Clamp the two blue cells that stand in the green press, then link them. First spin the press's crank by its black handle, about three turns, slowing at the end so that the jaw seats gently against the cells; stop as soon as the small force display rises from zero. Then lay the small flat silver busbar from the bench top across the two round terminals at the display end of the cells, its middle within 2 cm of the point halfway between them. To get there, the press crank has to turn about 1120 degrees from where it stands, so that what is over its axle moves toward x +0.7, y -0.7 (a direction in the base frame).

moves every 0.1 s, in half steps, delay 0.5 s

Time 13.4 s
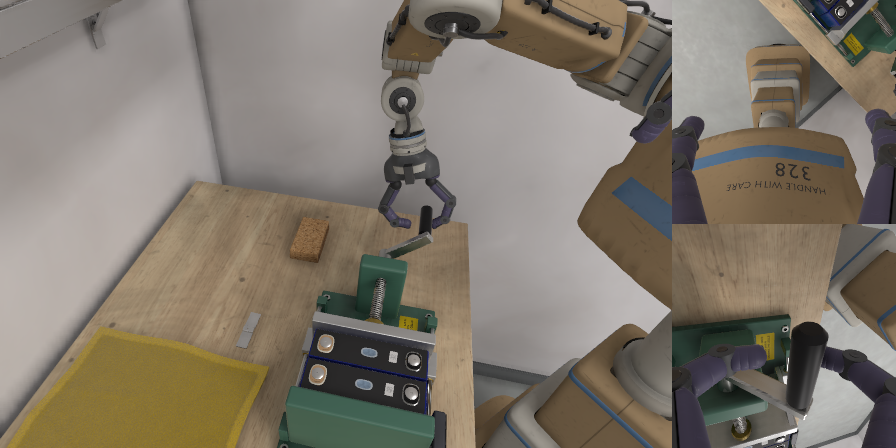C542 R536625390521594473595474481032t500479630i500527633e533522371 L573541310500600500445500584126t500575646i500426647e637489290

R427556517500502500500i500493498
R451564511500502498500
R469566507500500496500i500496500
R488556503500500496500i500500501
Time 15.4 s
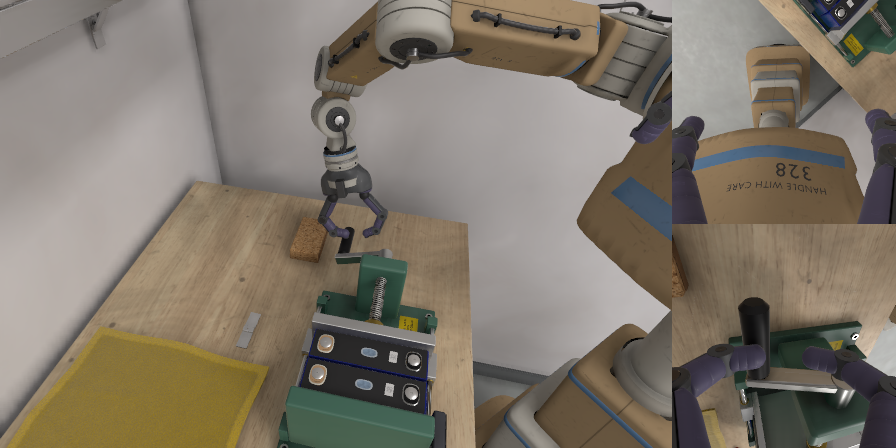C542 R514645394524593472594470481026t500479630i500521631e524540385 L573541310500600500445500584126t500575646i500426647e637489290

R592504479499500494500t500496504e505516463
R592480479e506500459
R587460482
R577442483500500500500t500503500
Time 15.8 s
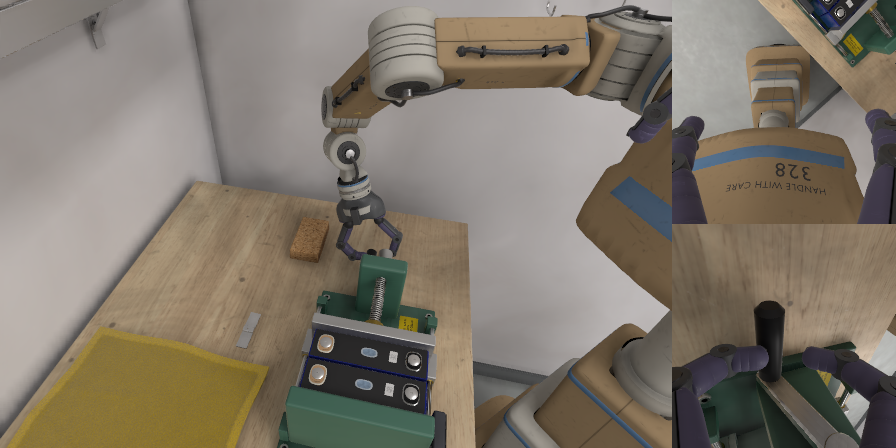C542 R527657392531591471591463481024t500481628i500521631e524552382 L572541310500600500445500584126t500575646i500426647e637489290

R563432486500500502500t500505499e508446477
R545428490500500504500t500507498e509434487
R529432493500500504500t500509496
R516442495500500504500t500510495
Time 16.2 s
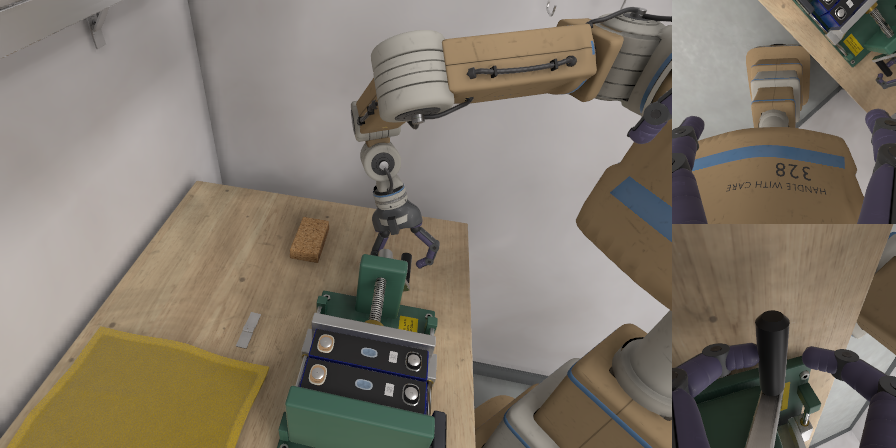C542 R545655389532590471590461481031t500473632i500521631e526552373 L572541310500600500445500584126t500575646i500426647e637488290

R504454498500500504500t500509495
R486480501t500508495
R469504507500500502500
R457512510
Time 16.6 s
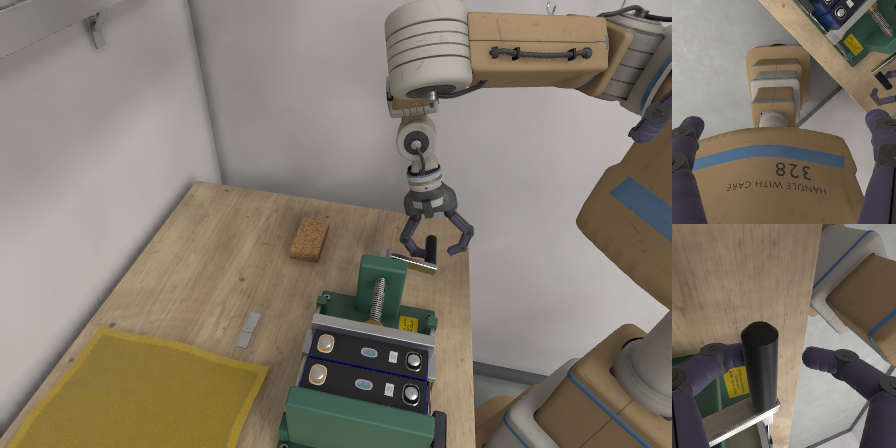C542 R554641387529591471591464481031t500474633i500521631e528540369 L572541310500600500445500584126t500575646i500426647e637489290

R457504510
R467472507501500506500t500497502
R471440507501500510500t500496502
R459422508503500512500t500496502i500494496
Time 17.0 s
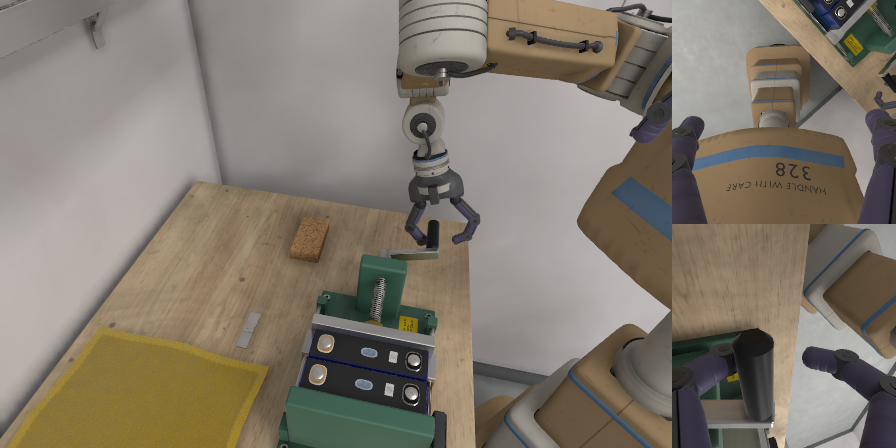C542 R551637387528592472592466481023t500482629i500521631e529536369 L573541310500600500445500584126t500575646i500426647e637489290

R439422512503500512500i500492496
R419438516501500512500i500491495
R407460519501500510500i500490495
R402486521i500490495
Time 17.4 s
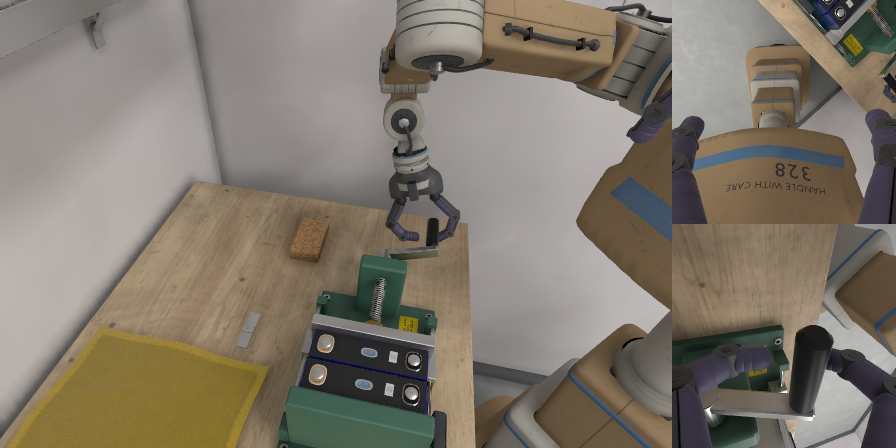C542 R543633389525593472593469481030t500481629i500527634e530531369 L572541310500600500445500584126t500575646i500426647e637489290

R404512521500500504500i500491495
R413538518i500492496
R431556515500500500500
R451564511500500498500i500494498
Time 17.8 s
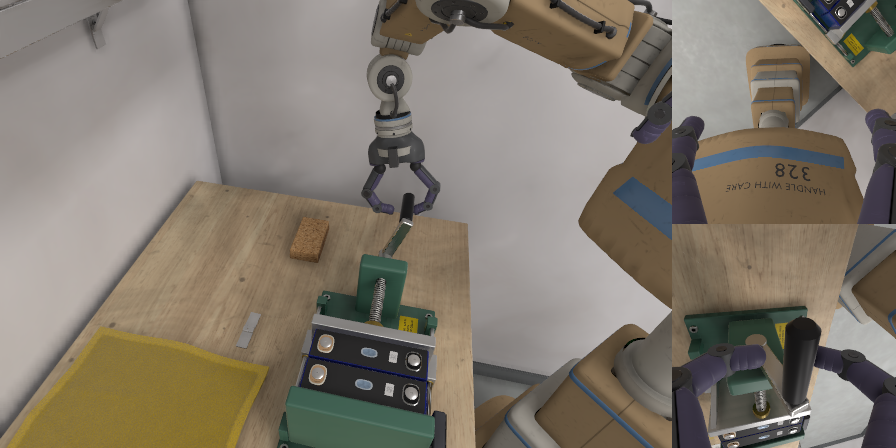C542 R527621392517595473595477480030t500479630i500525631e533521372 L573541310500600500445500584126t500575646i500426647e636490290

R469566507500500496500i500496499
R488556503500500496500i500499501
R502542500498502498500i500501502
R522514494i500503503
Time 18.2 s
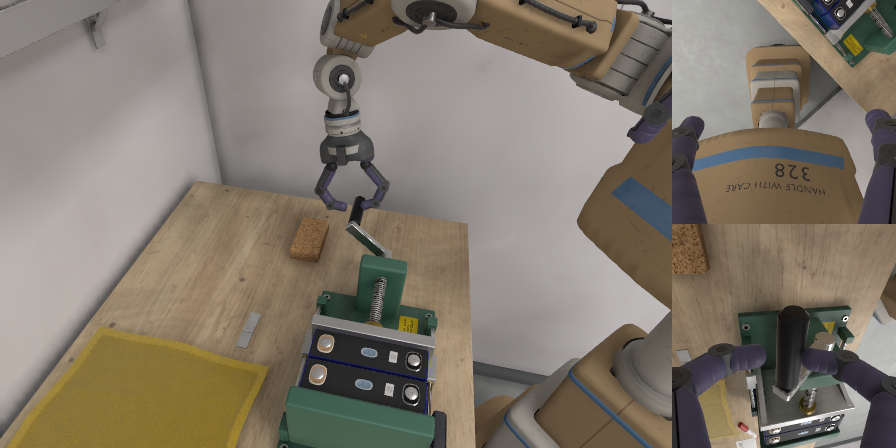C542 R508628396518595474595477481024t500479630i500519628e527529383 L572541310500600500445500584126t500575646i500426647e637489290

R539488490500500502500i500504504
R547480490i500505504
R547490490i500504502
R537520492500500496500i500503500
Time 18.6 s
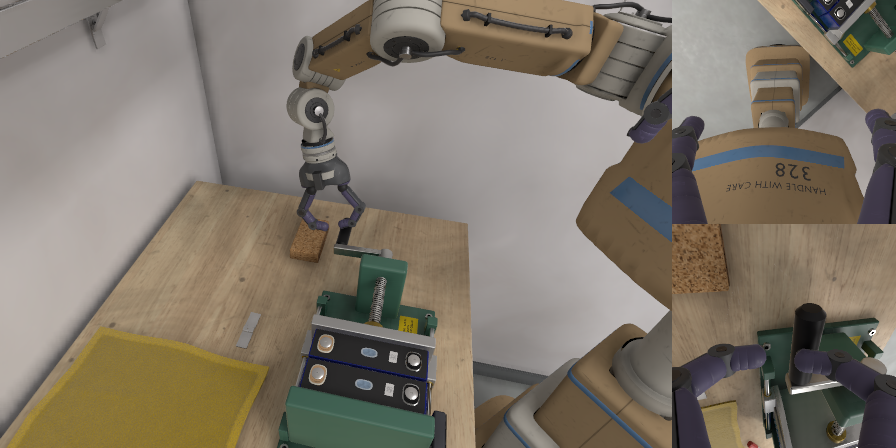C542 R503641397522594473594473481019t500479630i500515627e524541391 L572541310500600500445500584126t500575646i500426647e637489290

R528550495499500490500
R534564495497500488500
R547566492497500490500
R565556486497500490500t500499501
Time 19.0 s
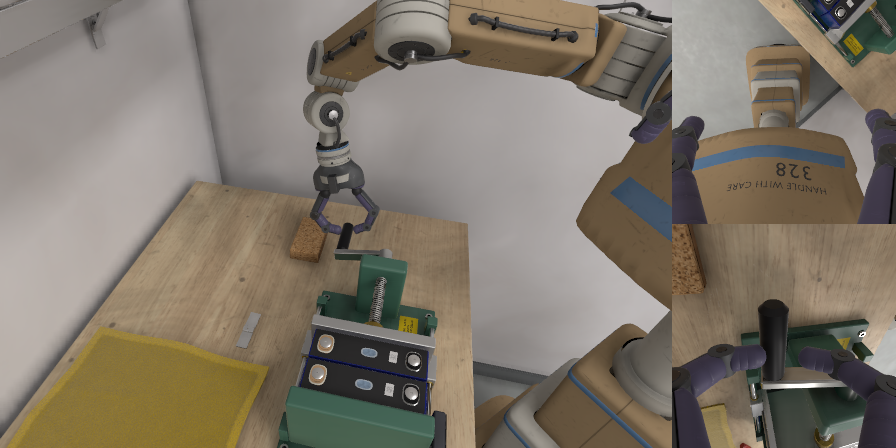C542 R511639395520594473594474480025t500478630i500519631e525538383 L573541310500600500445500584126t500575646i500426647e637489290

R581540482499500490500
R590522479499500492500t500497503
R592504479499500494500t500496504
R592482479t500496504
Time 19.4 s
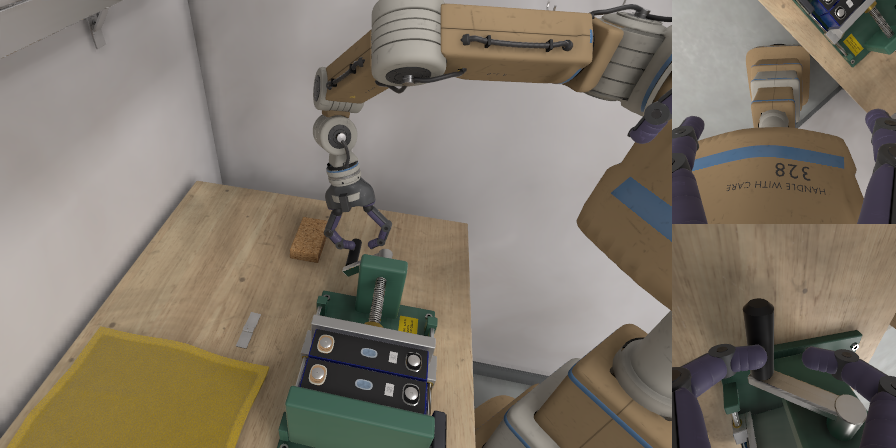C542 R519652394527592471592466481024t500480628i500521631e523548384 L572541310500600500445500584126t500575646i500426647e637489290

R589460482
R575442483500500500500t500502500
R563430486500500502500t500505499
R543430490500498504500t500507498
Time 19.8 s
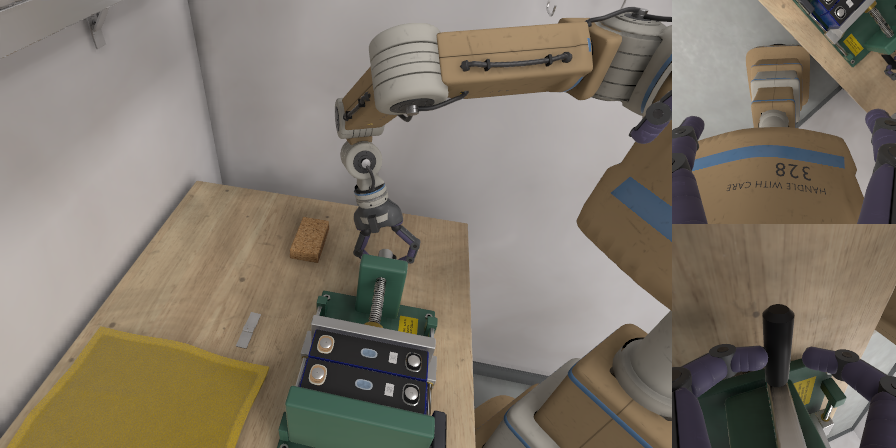C542 R536658390532590471590461481028t500476631i500521631e524553378 L572541310500600500445500584126t500575646i500426647e637489290

R529432491501498506500t500509497e511434491
R516440495501500506500t500510496
R506454497500500504500t500510495
R486480501t500510494
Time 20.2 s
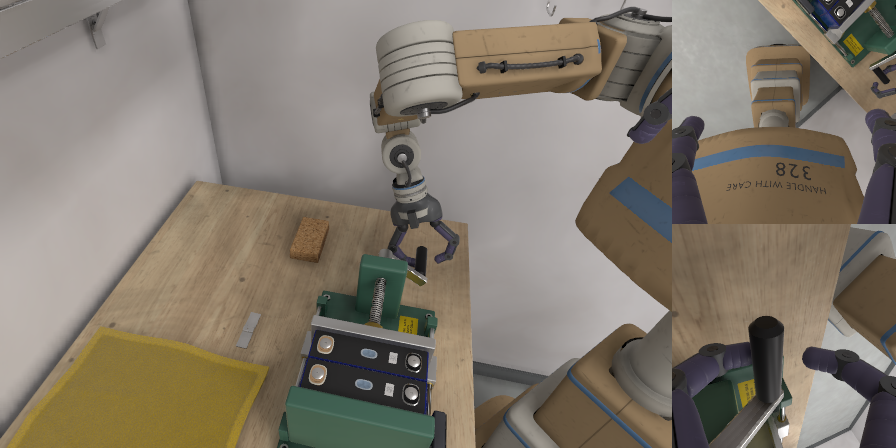C542 R551648387531590471591462481033t500471633i500521631e527547370 L572541310500600500445500584126t500575646i500426647e637489290

R468504505
R457510510t500505496
R459508510t500502498
R476504506t500496501
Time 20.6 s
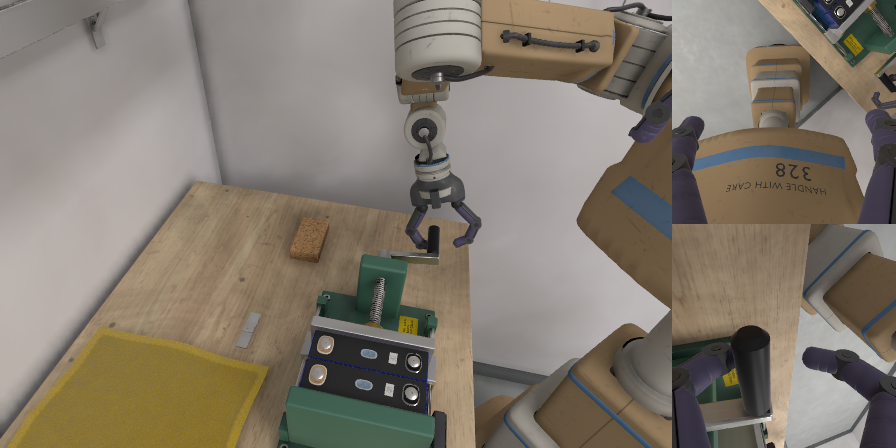C542 R554637387528592472592466481029t500476633i500521631e529535368 L572541310500600500445500584126t500575646i500426647e637489290

R494500501t500495503
Rt500495503i500497499
R502496500i500496498
R500492500
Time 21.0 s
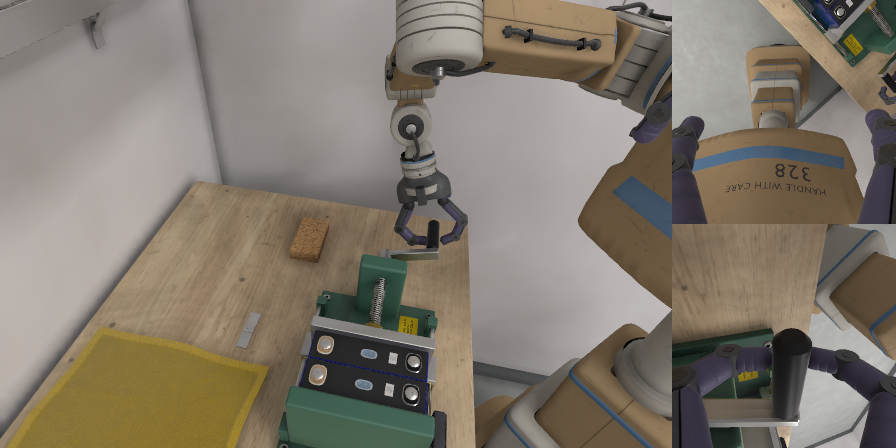C542 R546639388528592472592466481021t500484627i500522631e528537370 L572541310500600500445500584126t500575646i500426647e637489290

R494470503500500504500i500495498
R486444503501500508500
R476436504501500508500i500494497
R471438507503500508500i500493496
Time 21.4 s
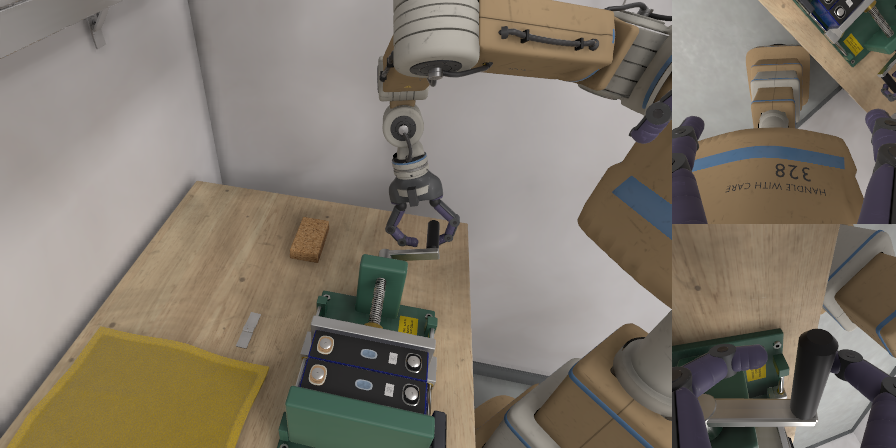C542 R545639388528592472592466481028t500479630i500524632e528537370 L573541310500600500445500584126t500575646i500426647e637489290

R465448507503500506500
R461456508501500506500i500493495
R459466510501500506500
R459472510500500504500i500493495
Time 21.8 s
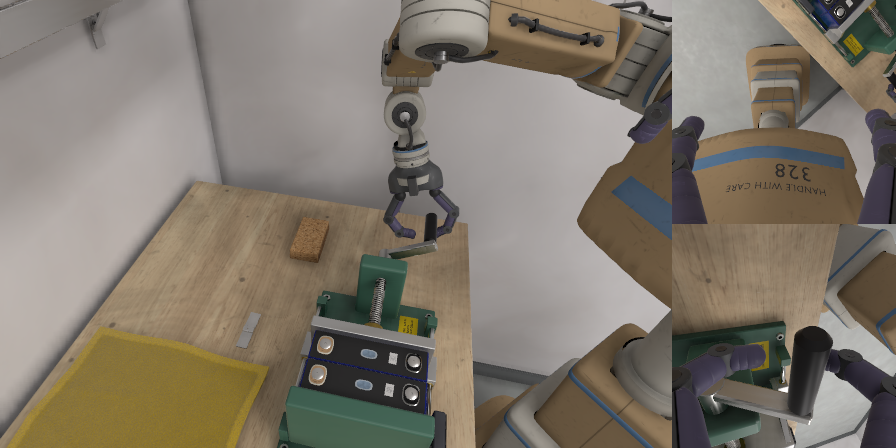C542 R542631389523593472594471481029t500478630i500524633e530529369 L572541310500600500445500584126t500575646i500426647e637489290

R459478510500500504500
R461484510500500504500
R463490508500500504500i500493496
R465494507
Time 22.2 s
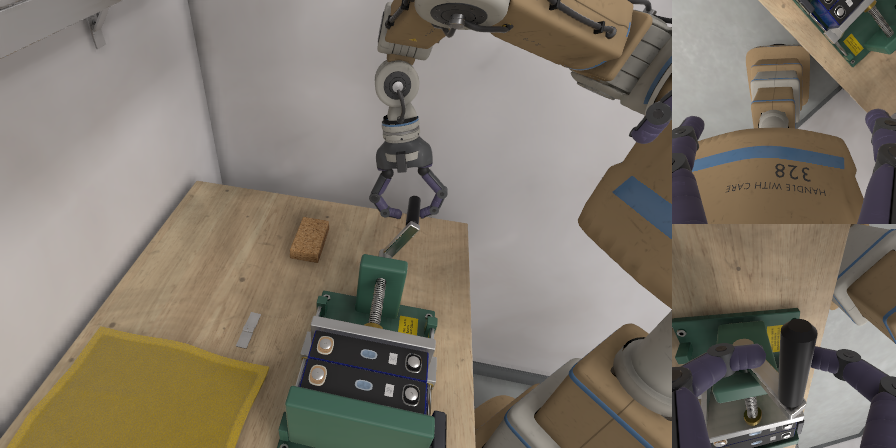C542 R533623391519594473595475481027t500478630i500522631e533522370 L572541310500600500445500584126t500575646i500426647e637489290

R469498507i500491496
R471500507500500502500
R474500506i500489496
R480502504
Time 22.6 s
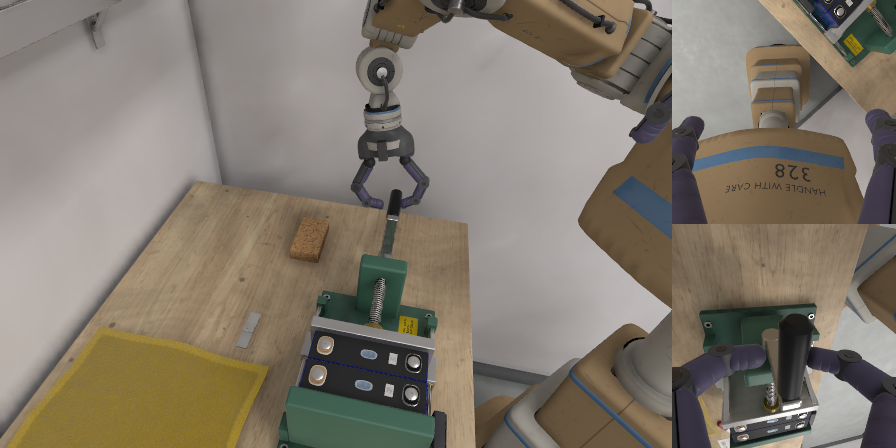C542 R525620392517595474595477481028t500478630i500523631e533520373 L573541310500600500445500584126t500575646i500426647e637489290

R486500503i500488496
Ri500487496
Ri500486495
hold
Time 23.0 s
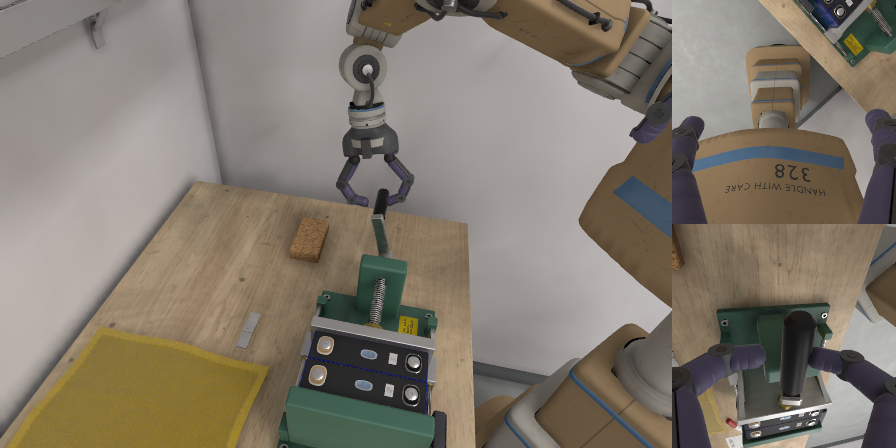C542 R519620394517595474596478481030t500478630i500525631e531521376 L573541310500600500445500584126t500575646i500426647e636489290

R498498500i500485494
R508496499i500484494
R514490499
R509474505i500486494
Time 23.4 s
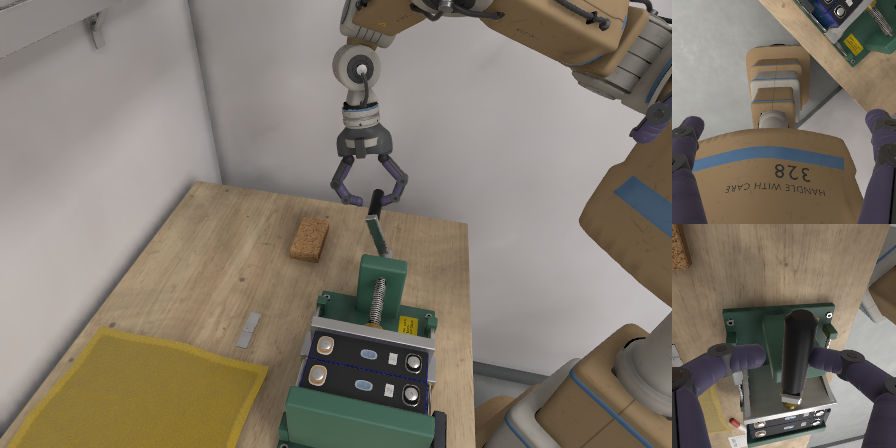C542 R518620394517595473596478481030t500478630i500525631e531522377 L573541310500600500445500584126t500575646i500426647e636489290

R499458510e515468511
R491442513502504502500i500492496e526446524
R485436507502510502500i500506503e529444525
R477452494502522502500i500510505
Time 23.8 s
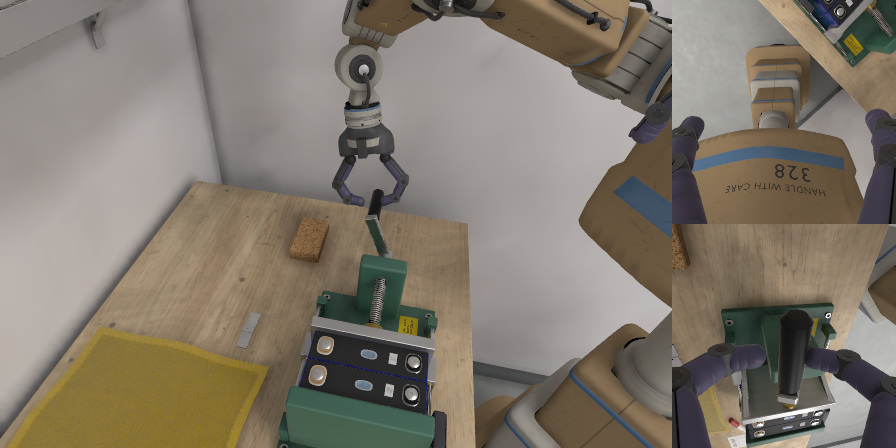C542 R519620394516595474596478481024t500478630i500519630e532521375 L572541310500600500445500584126t500575646i500426647e636489290

R470480479502530504500i500510504
R465496471503534506500i500506502
R465500469503536506500
R467500469503536506500e502506480
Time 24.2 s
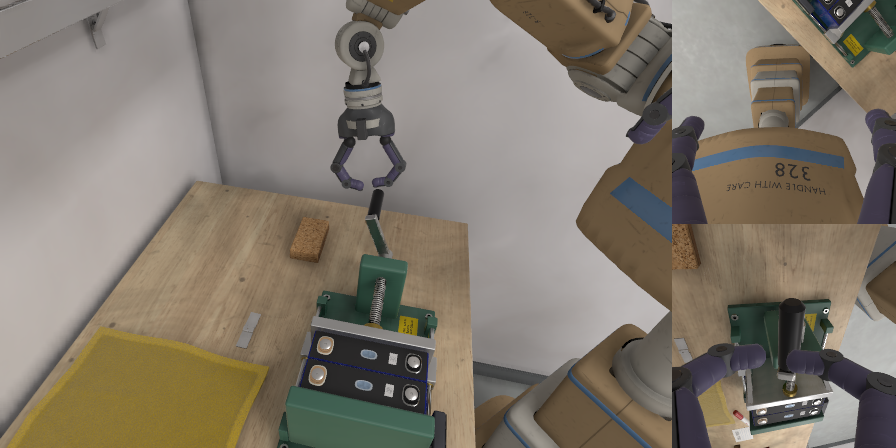C542 R517609396514595474595480477015t500479630i500510626e537511379 L572541310500600500445500584126t500575646i500426647e637489290

R467500471503536506500
R467500471503536506500
R467500471503534506500
R467500469503534506500
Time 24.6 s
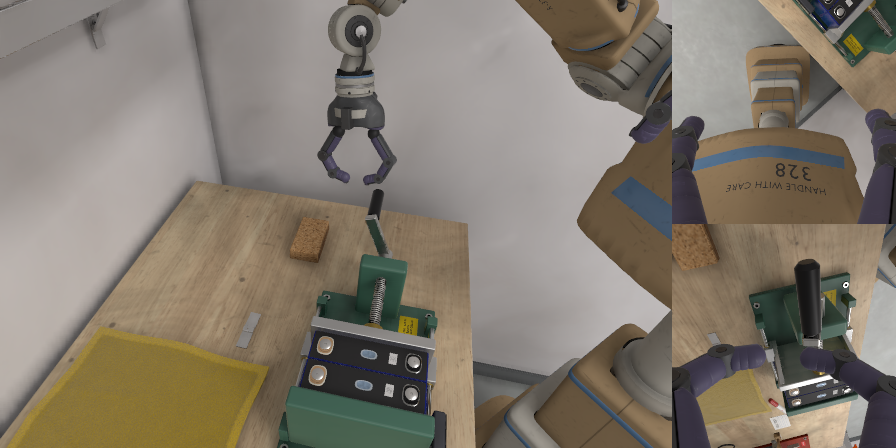C542 R509608391505596473587483454025t500478630i500520630e539509377 L572541310500600500445500584126t500575646i500426647e637489290

R467500469503536506500
R465500469505536508500
R465500469505536508500
R467500469503536506500
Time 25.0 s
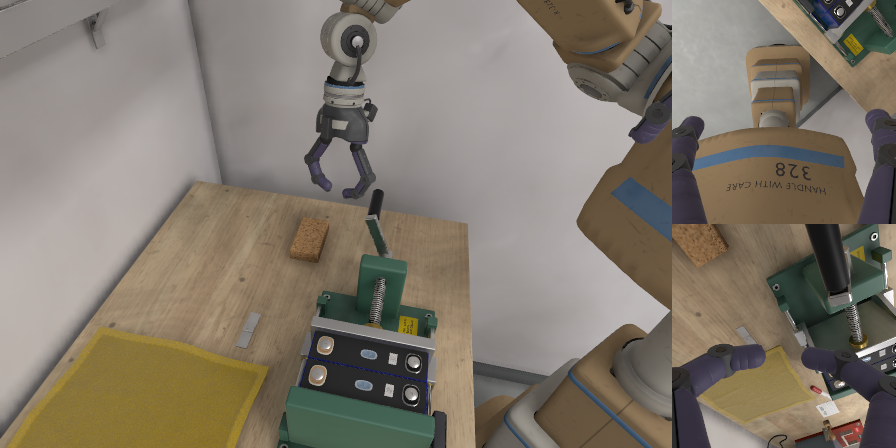C542 R500608384494597476572487432025t500478630i500520630e540509372 L572541310500600500445500584126t500575646i500426647e637489290

R467502471503536506500
R467500471503534506500
R465500469503536506500
R465500469503536506500
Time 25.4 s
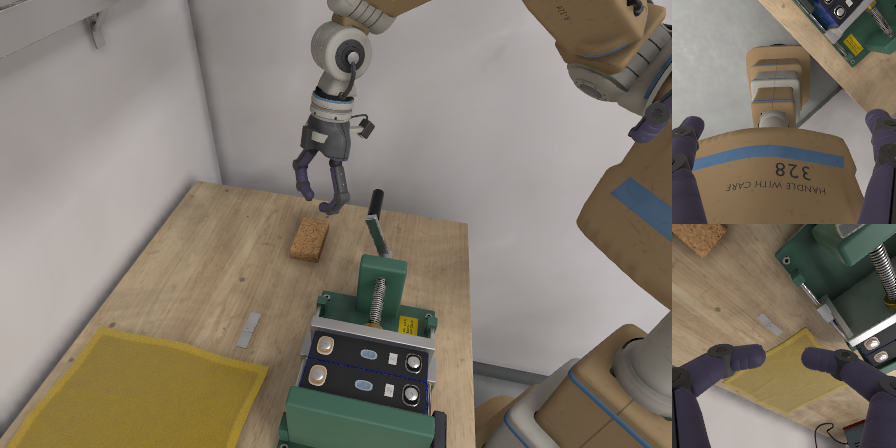C542 R492609378484597481552492415025t500478630i500520630e542510366 L572541310500600500445500584126t500575646i500426647e637489290

R467500469503536506500e503528466
R467500469505536506500e502534462
R467502469505534506500e499530472
R465500469503534508500
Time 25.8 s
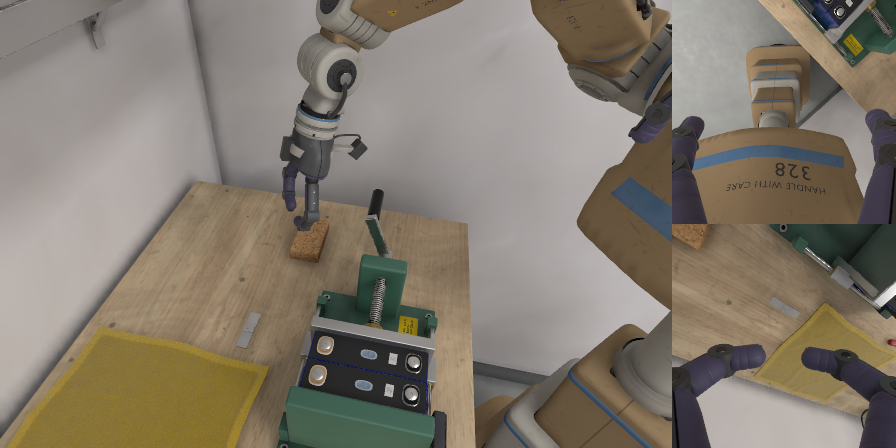C542 R483610371477597489528495404025t500478630i500520630e543512360 L572541310500600500445500584126t500575646i500426647e637489290

R467506471503534508500
R474532476503530506500
R480562480502524504500
R489584489
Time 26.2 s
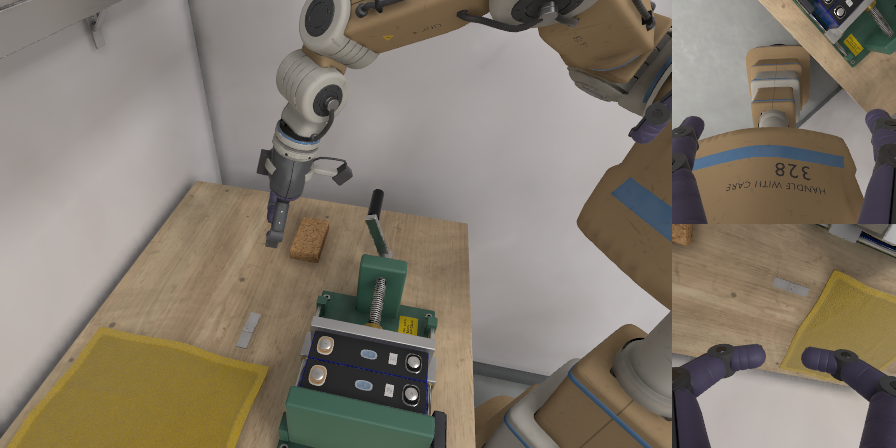C542 R475611365472596498501499400025t500478630i500520630e544518353 L572541310500600500445500584126t500575646i500426647e637489290

R498594498500504502500
R504592502
R506590499e484578498
R504576500e488574499
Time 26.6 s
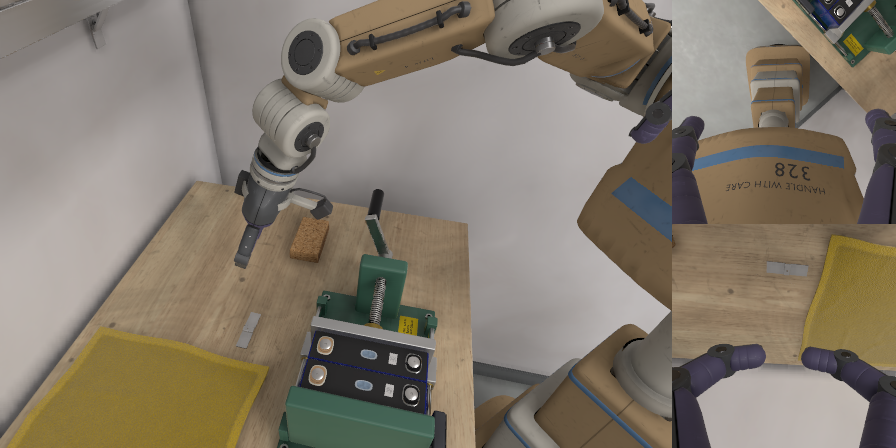C542 R468619359469595507479500402025t500478630i500520630e542526351 L572541310500600500445500584126t500575646i500426647e637489290

R504566500
R504554500
R504540500
R504520500
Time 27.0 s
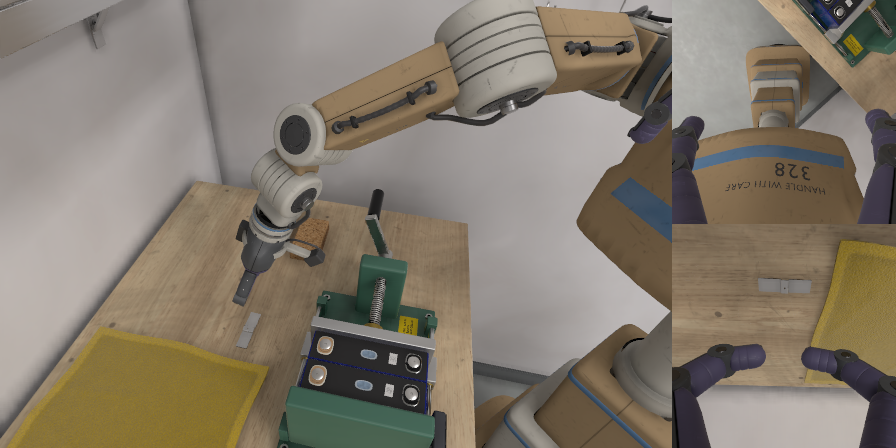C542 R468639359469595508477500403025t500478630i500520630e537541350 L572541310500600500445500584126t500575646i500426647e637489290

R504502500
R504496500
hold
R502498500t500502499
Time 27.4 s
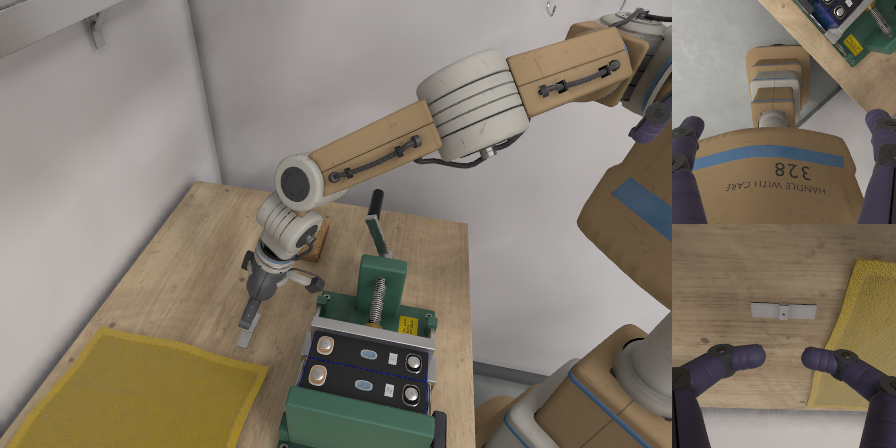C542 R468652359469595508477500403025t500478630i500520630e536551351 L572541310500600500445500584126t500575646i500426647e637489290

R496512502t500504499i500497499
R490528505t500503500i500498500
R486534505t500502499i500497499
R488534503t500504498i500494497
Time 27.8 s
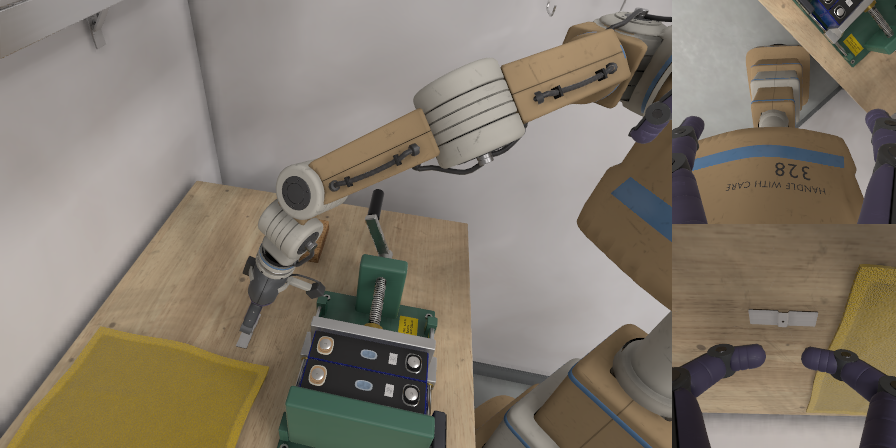C542 R468653359468595508477500403025t500478630i500520630e536552351 L572541310500600500445500584126t500575646i500426647e637489290

R492530503t500498500i500500501
R494526503t500500501i500498500
R498522500t500498502i500502502
R502518502
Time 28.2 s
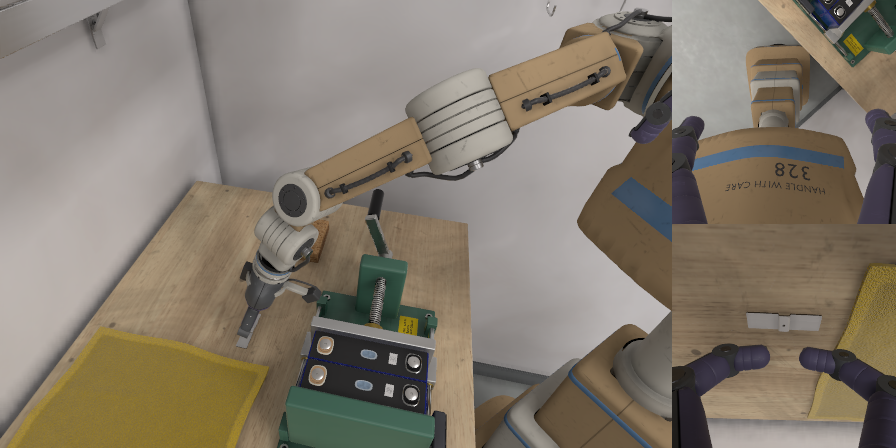C542 R465659360469595508478501403020t500482630i500518630e534558355 L572541310500600500445500584126t500575646i500426647e637489290

R504512500i500502501
R504506500
R504502500
hold
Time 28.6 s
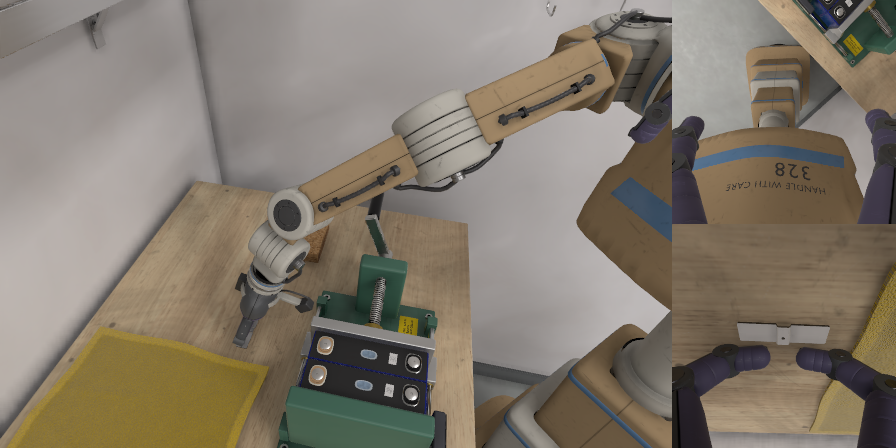C542 R463666360469595508477501403018t500482630i500516630e532565359 L572541310500600500445500584126t500575646i500426647e637489290

hold
hold
hold
R506496499
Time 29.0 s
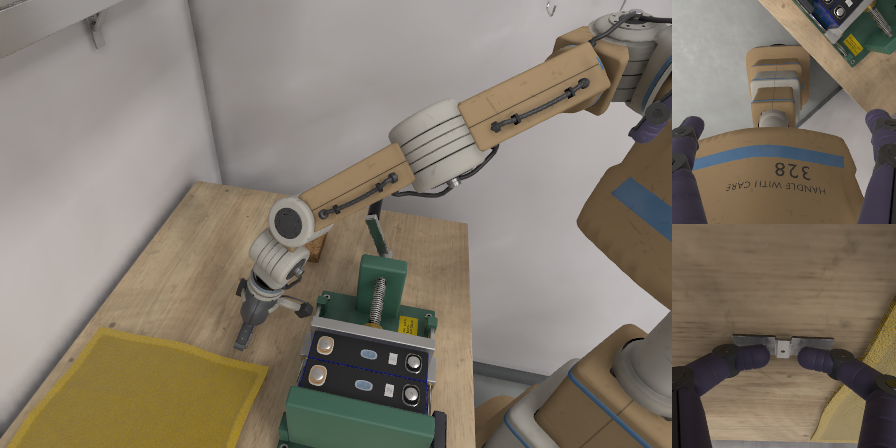C542 R463668360468595508477500403020t500482630i500518631e532568361 L572541310500600500445500584126t500575646i500426647e637489290

hold
R506496499
Rt500499500
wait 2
Rt500505500i500495500
hold
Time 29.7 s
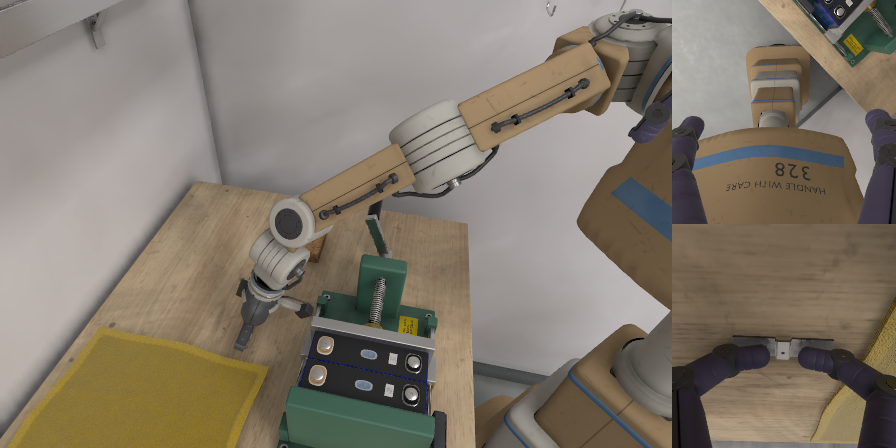C542 R463668360468595508478500403020t500482630i500518631e532568361 L572541310500600500445500584126t500575646i500426647e637489290

Ri500495500
Rt500503500i500495500
Rt500503500i500495500
Rt500503500i500495500
Rt500504500i500495500
Rt500499500i500499500
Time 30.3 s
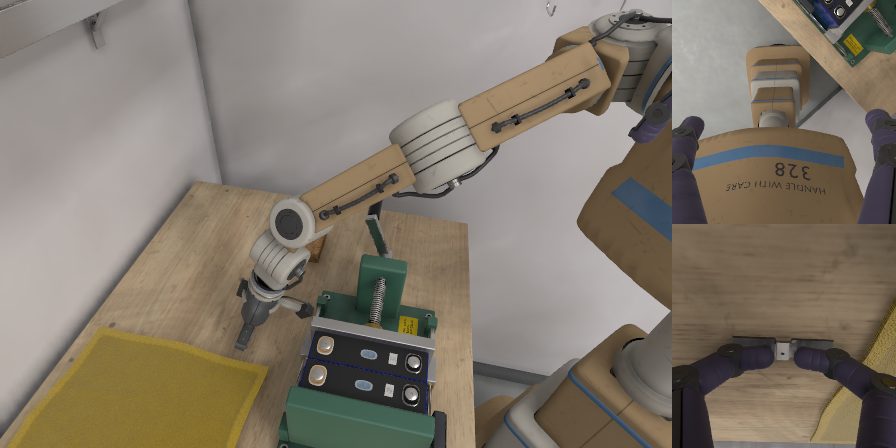C542 R463668360468595508478500403011t500486630i500514631e532568361 L572541310500600500445500584126t500575646i500426647e637489290

Rt500501499i500497498
Rt500502497i500495496
hold
Rt500504498i500494497
hold
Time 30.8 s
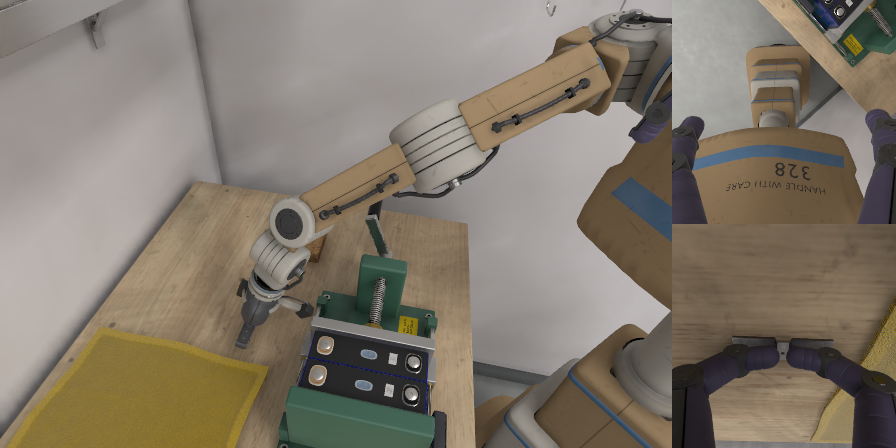C542 R463668360468595508478500403005t500488630i500509631e532568360 L572541310500600500445500584126t500575646i500426647e637489290

hold
R504490500
R504484500
R504478500
R504474500
R506466499t500503498i500495497
R506452499500498500500t500502499i500496498
R508434497500492500500
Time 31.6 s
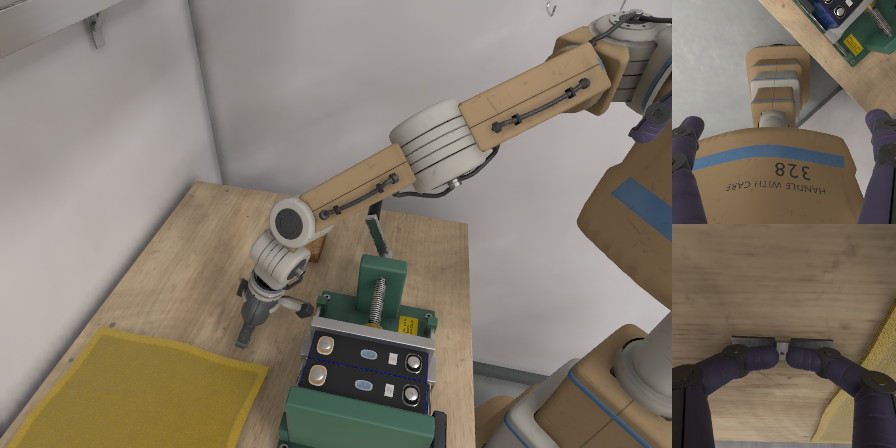C542 R463667360468595508478500403004t500488630i500509631e532567360 L572541310500600500445500584126t500575646i500426647e637489290

R512420497500488500500
R517404492500480500500
R519396490500472498500
R521394490500468498500
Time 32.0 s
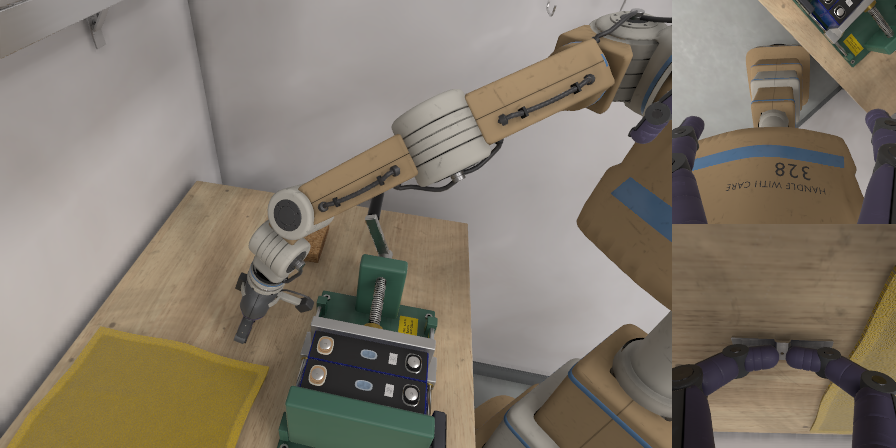C542 R463662360468594507478500403004t500488630i500509631e533560357 L572541310500600500445500584126t500575646i500426647e637489290

R523396490502466498500t500503498
R523406488502466500500i500495497
R525420486500464500500t500504498i500494497
R529450485500462498500
